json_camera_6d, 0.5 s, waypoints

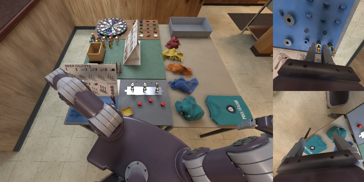R 553 195 534, 0 50 87, -91 -37 21, 94. L -499 74 956, -1 50 87, -100 -1 0, 24. Base. Head 25 60. Camera 920, 0 -50 -87
{"right": {"position": [0.553, 0.195, 0.534], "rotation": [-0.421, 0.786, -0.453, -0.907, -0.366, 0.210], "gripper": 0.094}, "left": {"position": [-0.499, 0.074, 0.956], "rotation": [-0.012, 0.868, -0.496, -1.000, -0.014, 0.000], "gripper": 0.024}, "base": [0.000, 0.000, 0.000], "head": [0.435, 1.049]}

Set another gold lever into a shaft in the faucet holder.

{"right": {"position": [0.553, 0.196, 0.534], "rotation": [-0.421, 0.786, -0.453, -0.907, -0.366, 0.209], "gripper": 0.094}, "left": {"position": [-0.499, 0.075, 0.957], "rotation": [-0.012, 0.869, -0.494, -1.000, -0.016, -0.003], "gripper": 0.007}, "base": [0.000, 0.000, 0.000], "head": [0.435, 1.048]}
